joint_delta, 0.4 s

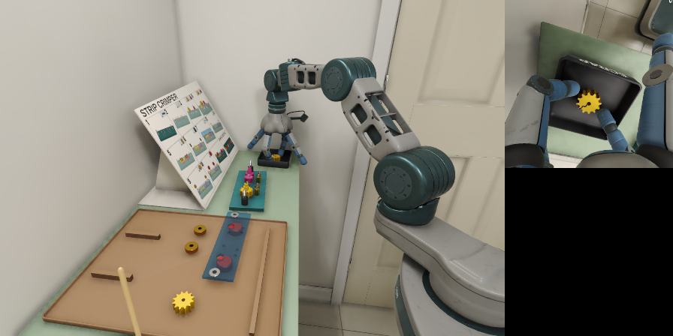R joints 53 -4 43 62 0 75 -112, 485 -501 824, 0 0 -100, 44 90 0, 44, tips 0 -31 158, 113 0 147, 0 32 157, -115 0 146. Torso joints 449. Base. Camera 377 440 1232, 18 -88 -44, -98 -20 0

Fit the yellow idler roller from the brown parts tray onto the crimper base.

R498502488470501542497501t500500500i509500492m500501500r491500493 B500500500
